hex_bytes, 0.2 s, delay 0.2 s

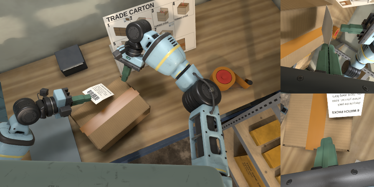R -69 781 352, -29 83 -48, -86 1 52, 0. L -206 753 257, 79 48 38, 34 -86 37, 0. Base. Camera 967, -1 94 34, 100 1 0

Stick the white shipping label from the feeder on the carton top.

800800800800800800FFF8047FD7FC8077E680FFFD800800800
